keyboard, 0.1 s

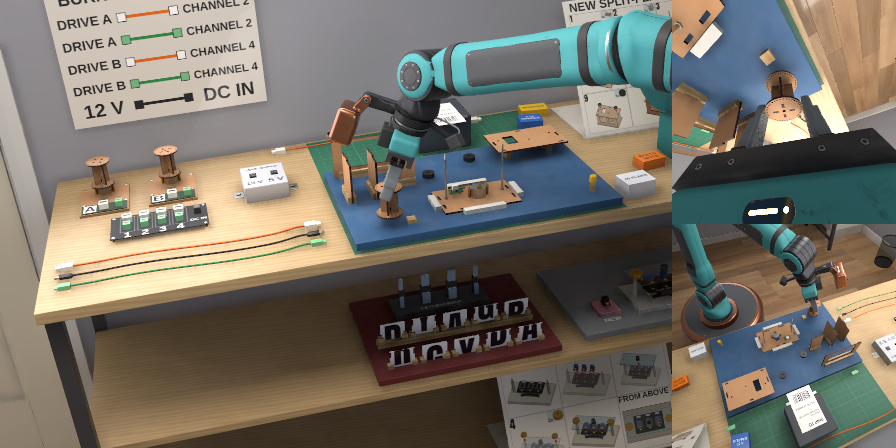R 35 713 1418, -35 94 6, -17 0 -98, 47. Camera 808, -4 48 88, 100 8 0

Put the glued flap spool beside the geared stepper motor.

> d6 r22 w2 e2 x10
